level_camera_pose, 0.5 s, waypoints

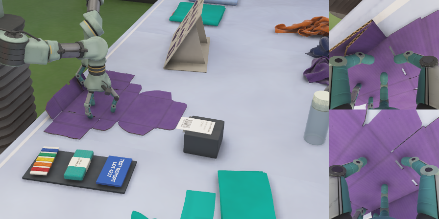R -219 838 1405, -1 100 0, -100 -1 -2, 86, tips 0 -50 146, 44 25 146, -44 27 147. L -255 831 1581, 0 100 0, 31 0 95, 45, tips 0 31 133, 26 -16 132, -26 -15 133. Base. Camera 1656, 1 51 86, 100 -3 0
R445710601499600500400499498086t500500500i500500500m500500500 L436708645500600500531500595045t500500500i500500500m500500500 B500500500

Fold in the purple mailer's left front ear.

R444715601500600500400500497085i497498502m501505502 L441705649490599492530510595046i501500500
